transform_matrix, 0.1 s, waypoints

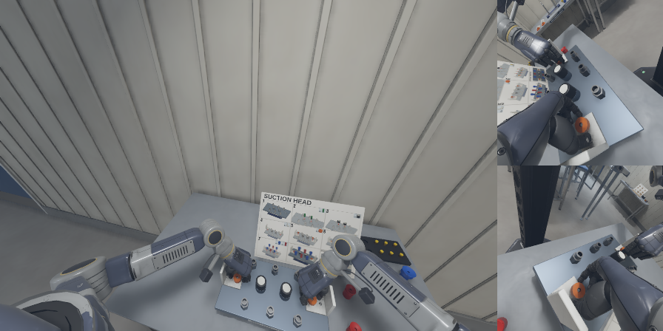R 391 -125 96, 0 -15 -99, -48 87 -13, 20, tips 16 22 124, 15 71 126, 6 43 69, -10 41 59, -21 40 55. L 391 134 95, 0 16 -99, -4 99 16, 20, tips 16 -23 124, 15 -72 126, 6 -44 71, -10 -41 63, -21 -40 56. Base. Camera 121 23 766, 82 21 -54, 25 -97 0
right matrix: -0.876 -0.482 0.001 0.391 -0.477 0.866 -0.150 -0.125 0.071 -0.132 -0.989 0.096; gripper: 0.020; thumb: 0.016 0.022 0.124; index: 0.015 0.071 0.126; middle: 0.006 0.043 0.069; ring: -0.010 0.041 0.059; little: -0.021 0.040 0.055
left matrix: -0.999 -0.039 -0.003 0.391 -0.039 0.987 0.156 0.134 -0.003 0.156 -0.988 0.095; gripper: 0.020; thumb: 0.016 -0.023 0.124; index: 0.015 -0.072 0.126; middle: 0.006 -0.044 0.071; ring: -0.010 -0.041 0.063; little: -0.021 -0.040 0.056
base: 0.000 0.000 0.000

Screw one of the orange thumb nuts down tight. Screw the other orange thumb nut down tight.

right matrix: -0.440 -0.898 -0.001 0.391 -0.888 0.435 -0.148 -0.124 0.133 -0.065 -0.989 0.096; thumb: 0.016 0.023 0.124; middle: 0.006 0.044 0.073; ring: -0.010 0.040 0.065; little: -0.022 0.040 0.057
left matrix: -0.797 -0.603 -0.007 0.390 -0.597 0.787 0.153 0.134 -0.087 0.126 -0.988 0.095; middle: 0.006 -0.044 0.073; ring: -0.010 -0.041 0.065; little: -0.021 -0.040 0.057
base: 0.000 0.000 0.001
